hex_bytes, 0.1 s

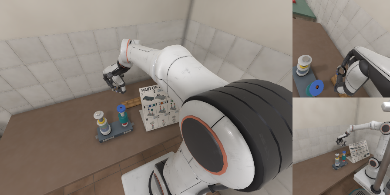R -173 460 513, 1 100 1, -79 0 61, 24, tips 24 36 155, 24 97 156, 9 64 89, -15 61 79, -31 59 72. Base. Camera 737, 0 71 70, 100 0 0

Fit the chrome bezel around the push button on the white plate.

95F7ED81F800800800EFA800800800800800800800800800800800800800800800800800800
